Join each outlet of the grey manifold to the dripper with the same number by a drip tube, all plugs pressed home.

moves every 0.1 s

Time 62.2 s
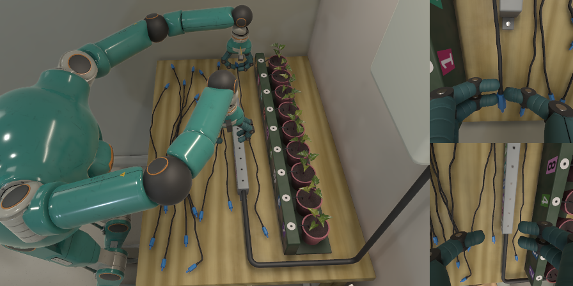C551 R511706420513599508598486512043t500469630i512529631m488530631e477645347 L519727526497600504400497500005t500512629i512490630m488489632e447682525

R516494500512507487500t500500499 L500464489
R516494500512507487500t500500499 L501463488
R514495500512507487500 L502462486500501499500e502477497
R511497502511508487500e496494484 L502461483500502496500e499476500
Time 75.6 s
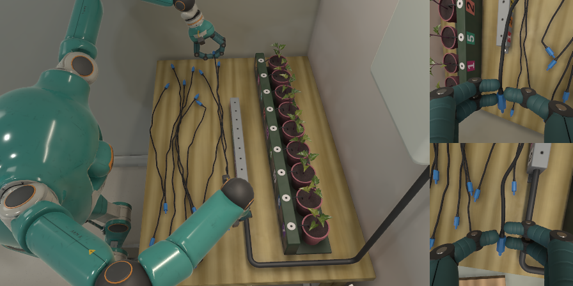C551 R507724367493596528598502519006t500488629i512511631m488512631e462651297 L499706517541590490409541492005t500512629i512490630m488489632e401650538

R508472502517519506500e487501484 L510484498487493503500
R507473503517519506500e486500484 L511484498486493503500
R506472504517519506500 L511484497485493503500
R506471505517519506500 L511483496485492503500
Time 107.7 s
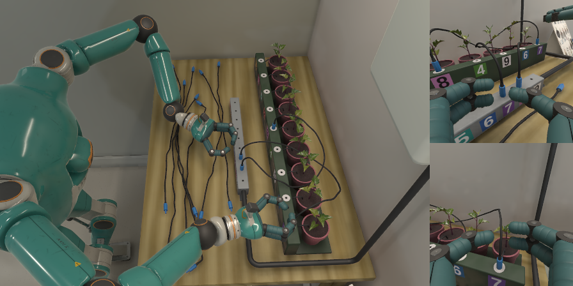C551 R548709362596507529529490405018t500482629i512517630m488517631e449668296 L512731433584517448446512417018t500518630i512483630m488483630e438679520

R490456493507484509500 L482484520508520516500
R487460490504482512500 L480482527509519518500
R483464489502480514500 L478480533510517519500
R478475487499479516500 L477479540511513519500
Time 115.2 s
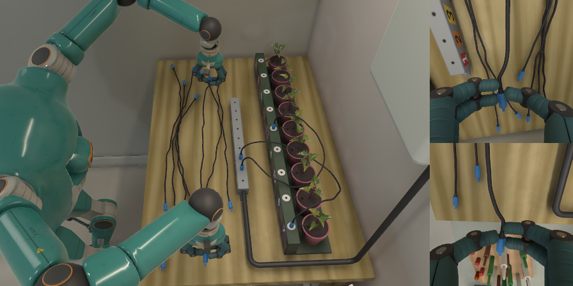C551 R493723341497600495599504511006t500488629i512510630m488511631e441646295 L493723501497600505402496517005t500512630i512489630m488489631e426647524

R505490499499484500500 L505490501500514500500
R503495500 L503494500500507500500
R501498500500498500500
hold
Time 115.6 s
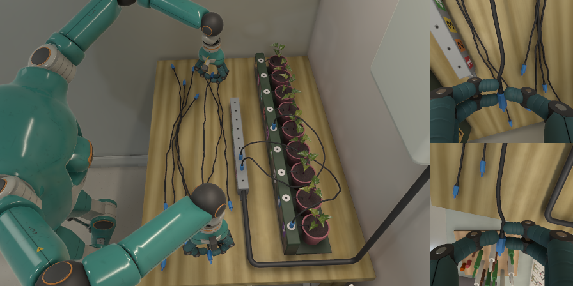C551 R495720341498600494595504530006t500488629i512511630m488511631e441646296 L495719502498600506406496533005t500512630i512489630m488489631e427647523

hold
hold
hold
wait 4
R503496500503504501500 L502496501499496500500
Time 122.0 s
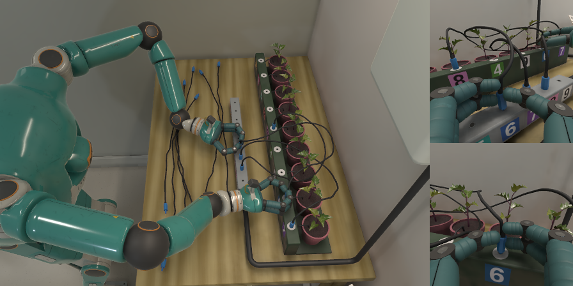C551 R552725386598505520521487403003t500490628i512509630m488511631e465673326 L521734438590507458457516411003t500510628i512491630m488490631e442682514

R500508500i500488493 L499509502
R500509500 L498510502
R500512500 L498513502e501504498
R500516500 L498518502e502506497
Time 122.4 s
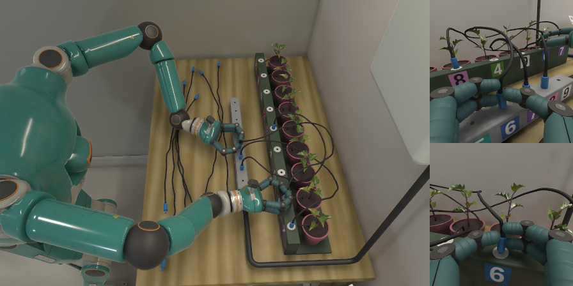C551 R552725386598504520521487403003t500490628i512509630m488511631e465674326 L520735438590507458457516411003t500510629i512491630m488490631e442682514

R500519500 L499520502
R500520500 L500518501
R500517499 L500519502
R500518499
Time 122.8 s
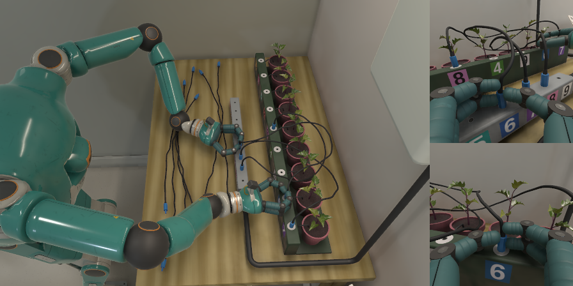C551 R552726386598504520520487403003t500490628i512509630m488511631e466675327 L520736438590506458457516411003t500510628i512491630m488490631e443683513

R500514500 L499516502
R500507500 L499509502
R500502499 L500504502
L500504502
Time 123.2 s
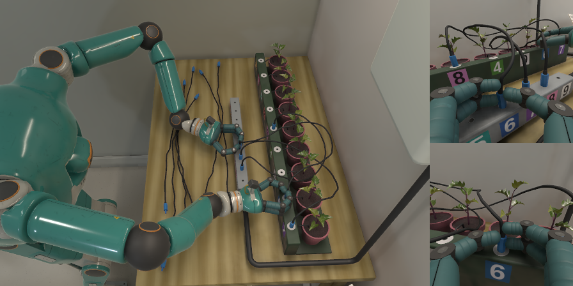C551 R552726386598506520521487403003t500490628i512509630m488511631e465674326 L520735438590508458457516411003t500511629i512491630m488490631e443682514

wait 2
R500501500t500513491i500489494m500486492 L500502502t500486490i500511493m500514492
R500500500t500506496i500496497m500493496 L500499502t500493495i500504497m500507496
Rt500496500i500504500m500502499 Lt500503500i500496500m500497499
R499500499t500492502i500508501m500506500 L499499502t500507501i500492501m500493500
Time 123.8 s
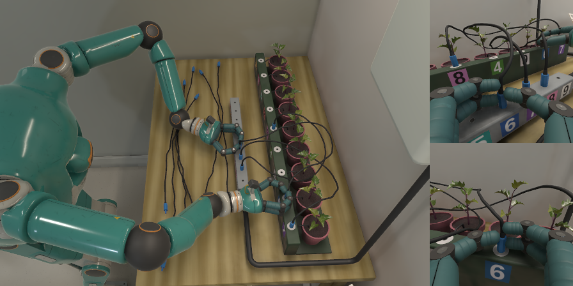C551 R552726386598506520521487403004t500490628i512510630m488512631e465674326 L520735438590509458457515411004t500511629i512491630m488490631e442682515

R493499498t500492502i500508501 L494498504t500507501i500492501m500493500
R488496498t500494501m500505500 L488498505t500506501
R489484498t500498500i500502500m500502500 L486496506t500502500i500498500m500498500
R491471498501499501500e495475491 L487493507501501500500
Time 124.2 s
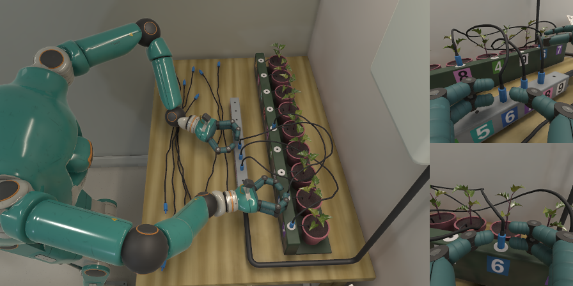C551 R548723386598506520521487403019t500481630i512518631m488518631e464671323 L516734441590509458457515411019t500519630i512482631m488483631e440681518

R491462497502496502500e490469482 L487490509506507503500
R488460496503493503500e485471474 L487489512511514507500t500499500
R485462494504490504500e481472470 L488488513514517508500
R484466493503488504500 L489488514517517509500
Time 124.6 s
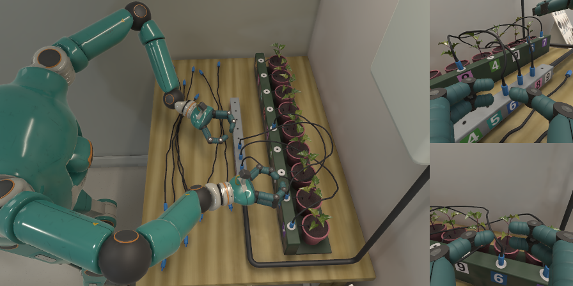C551 R543705384595509530531492405019t500481630i512517631m488518631e458657313 L510729445581522445441524423018t500518630i512483631m488483631e432668526

R482470492502487504500 L489488516519517509500
R479470491501486504500 L490487518520517508500
R476473490500485504500 L490488520521515508500
R474476488498484504500 L490487522521514508500
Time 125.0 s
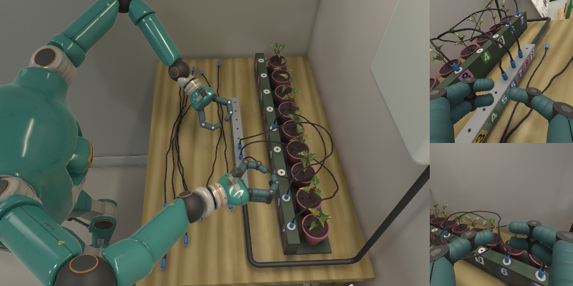C551 R534692381586514549550496413019t500482630i512517631m488518631e445649298 L505724453562548439422535449018t500518630i512483631m488483631e421656531

R471480486496484503500 L491487524522514508500
R468484485495483503500 L491488526523513508500
R465489483493482504500 L491489528523512508500
R462493480491481504500 L491490530524511508500
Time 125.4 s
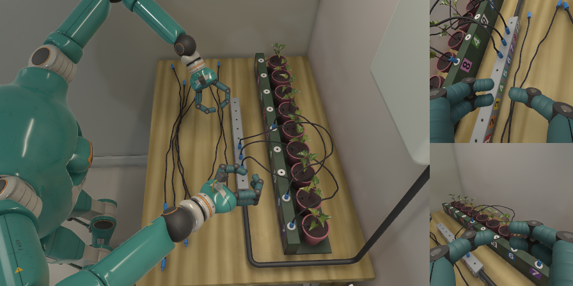C551 R519685374570523568570494429019t500482630i512517631m488518631e429649284 L501719465544574449410539478018t500518630i512483631m488483631e416648531

R458498478488481503500 L490491533524510508500
R456505476485481503500 L490492535523510509500
R454510476483481503500 L490494537522510509500
R454516475481481504500 L490496537521510509500
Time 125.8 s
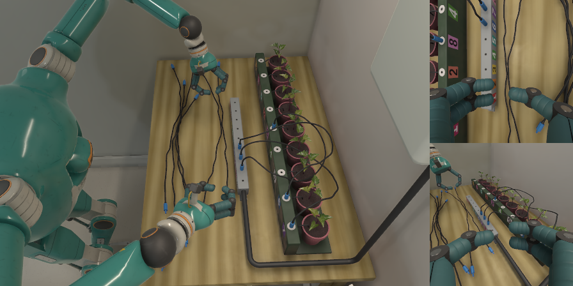C551 R500686364548541578587485454019t500482630i512517631m488518631e412653275 L496715481528592472405531505018t500518630i512483631m488483631e415643530

R456523475479482504500 L489500536519510509500
R459527475478484504500 L488503534517510508500
R462531476477486505500 L488507531514510507500e501497498
R465534478476488505500 L488510529512510507500e501498499
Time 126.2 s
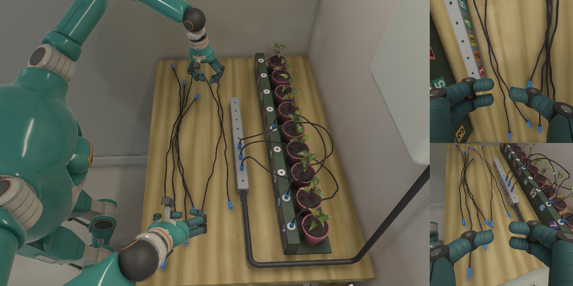C551 R480698353527567569596481482019t500482630i512517631m488518631e402654272 L491716497515599493405516525018t500518630i512483631m488483631e415642529

R469538480475490505500 L488513526510511507500e501501500
R473540482475491506500 L488516524508512507500e501505502
R477541485475493507500 L488519520506512506500e499512506
R481541488474496507500 L489521517504512504500
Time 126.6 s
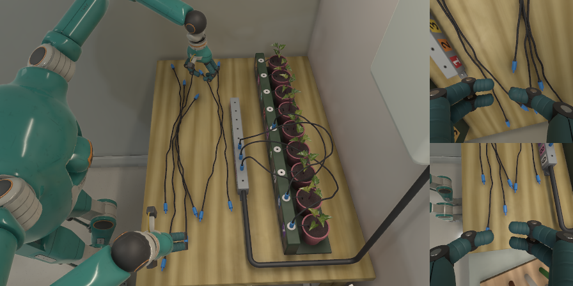C551 R469713345513588546599485500019t500482630i512517631m488518631e404654272 L486721507506600503409504541018t500518630i512483631m488483631e415644530

R486541491475498507500 L491524513502512504500
R490538493477499506500 L493523509501513503500
R494533496480500506500 L496522505501511502500
R497526499484501505500m500499500 L497520503500509502500
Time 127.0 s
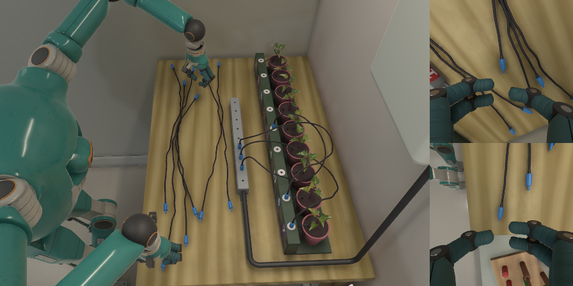C551 R462731341503599512600497507019t500482630i512517631m488518631e419654277 L482732512501600506418498557018t500518630i512483631m488483631e415648532

R499520500488502504500e530501515 L499515502499507501500
R499514500491501503500 L499511501499505501500
R500507500
L500502499
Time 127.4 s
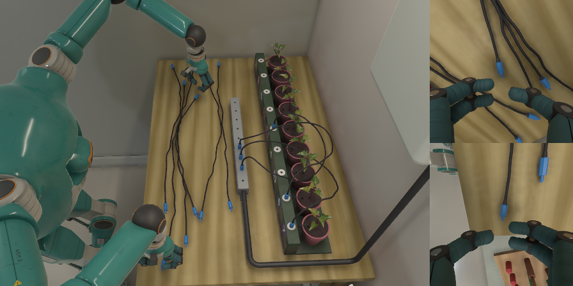C551 R462739340497600495600503505018t500481630i512517631m488517631e429655282 L482738513500600505424496565018t500518630i512483631m488483631e417650532

R500500500500500500500
L500500500
R500500502 L499501500
R501503507500501500500 L496503495500499500500
